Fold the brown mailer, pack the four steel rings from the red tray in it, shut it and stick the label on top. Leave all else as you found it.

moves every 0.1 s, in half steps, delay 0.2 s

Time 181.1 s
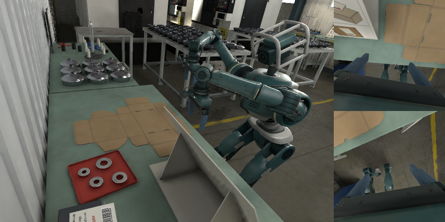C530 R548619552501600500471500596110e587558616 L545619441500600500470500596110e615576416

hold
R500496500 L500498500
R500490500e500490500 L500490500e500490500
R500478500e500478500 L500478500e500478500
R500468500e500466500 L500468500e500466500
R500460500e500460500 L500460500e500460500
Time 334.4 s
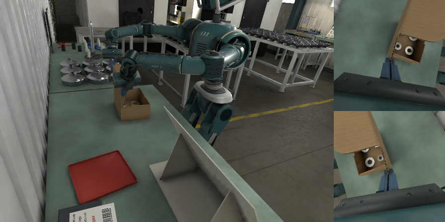C530 R437610540509588452401501484002e473556629 L463609472475588541584499554002e549553431

R531502493499568502500 L518502525501432503500
R531502489497568501500 L515504526501432503500
R527502487497566501500 L513504527501434503500
R525504482498566499500 L508504527501432503500
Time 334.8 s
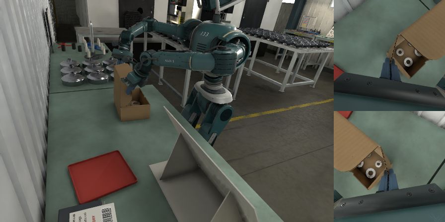C530 R443610540481587454406498535002e476551637 L468609477455587522546502589002e557548428

R524504480497568501500 L505504528503430503500
R522506479495566502500e480500433 L504506528502434505500e440498535
R519506480494560504500e481502431 L502506527501438507500e437498541
R521512487491544511500e488510447 L508512523499454517500
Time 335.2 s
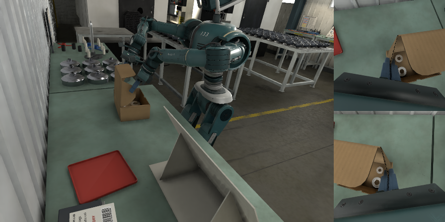C530 R449610537458584467435498576002e473550630 L470609483447585497497502600002e550547431

R523520497488526523500 L517520516493474527500
R526526505486512533500 L523526512488490534500
R525530508487504536500 L524530510486496538500
R521534511486500539500 L523534507484500539500
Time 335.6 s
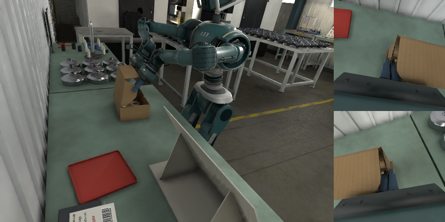C530 R453612535439576477464500593002e471552619 L472611487440576477464500593002e541549437

R523540512487498542500 L525538508480502542500e482560516
R521544511486498544500 L523542507480502543500e477562525
R518544510484500543500 L517542507482500542500e483578530
R514544508485502541500e520590483 L513540505482500542500e503596525
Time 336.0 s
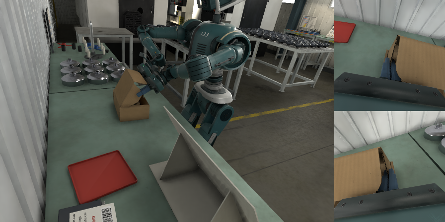C530 R458617536421553470465500593002e471564616 L476617489421554469463499593002e538561439

R511542505486502538500e530598500 L509538504484500539500e517596520
R507530505492500525500e524568506 L506526502490500524500e517564516
R503514503499500508512 L503510503497500507512
hold
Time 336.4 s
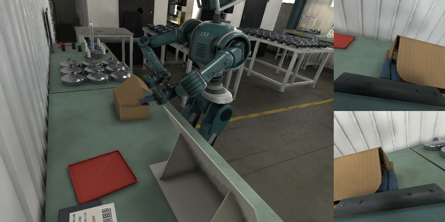C530 R462627538408516464464500593002e475582612 L480627491408516465464500593002e537580445

L500500500
hold
R500500500 L500500500
R518496508e508516512 L518496508e514516497
